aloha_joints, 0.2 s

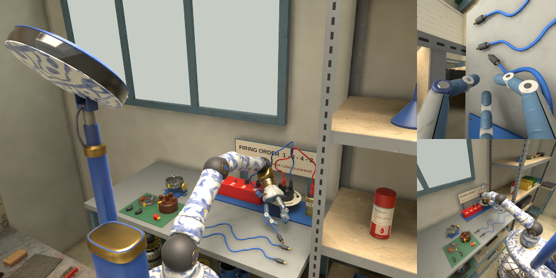R joints -11 60 -25 59 -17 93 -52, 546 -145 57, -49 -56 -67, 45 50 -74, 28, tips 0 -22 147, 19 12 147, -19 11 147. Torso joints 479. Base. Camera -582 -553 879, 78 52 -36, 53 -84 -5
[-0.199, 1.045, -0.436, 1.034, -0.295, 1.620, -0.912, 0.20, 0.000, -0.022, 0.147, 0.019, 0.012, 0.147, -0.019, 0.011, 0.147, 0.479, 0.000, 0.000, 0.000]

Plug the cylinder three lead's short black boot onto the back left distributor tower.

[-0.199, 1.046, -0.436, 1.031, -0.295, 1.622, -0.912, 0.19, 0.000, -0.022, 0.147, 0.019, 0.012, 0.147, -0.019, 0.011, 0.147, 0.479, 0.000, 0.000, 0.000]
